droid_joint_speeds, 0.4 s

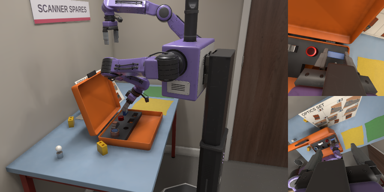R joints 141 -8 21 48 31 -115 59, 582 -84 1295, 0 0 -100, 0 -100 0, 94. L joints 87 3 61 97 -104 -92 150, 470 -27 881, 56 13 -82, 23 -97 0, 51. Torso joints 832. Base. Camera -248 1038 1453, 44 -82 -36, -88 -47 -2

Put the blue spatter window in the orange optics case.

[0.00, 0.00, 0.00, 0.00, 0.00, 0.00, 0.00, 0.00, -0.04, -0.03, -0.04, -0.05, -0.05, 0.04, 0.00, 0.56, 0.000, 0.000, 0.000, 0.000]
